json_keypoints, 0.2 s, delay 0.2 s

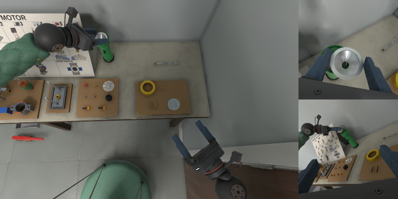R 411 -340 237, 82 57 -7, 49 -76 -43, 110. L 791 22 210, 59 -50 -64, -64 -77 0, 59. Camera 332 -200 789, 31 -1 -95, 5 -100 2
{"right": {"points": [312.7, -407.9, 245.4, 379.7, -290.6, 264.9, 442.8, -389.3, 208.7]}, "left": {"points": [719.8, 81.1, 286.3, 765.5, -8.6, 210.0, 815.8, 51.8, 209.8]}}

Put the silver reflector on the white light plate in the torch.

{"right": {"points": [312.7, -407.7, 245.3, 379.6, -290.4, 264.8, 442.9, -389.1, 208.6]}, "left": {"points": [726.6, 98.0, 281.8, 776.5, 10.4, 206.1, 823.9, 71.5, 206.1]}}
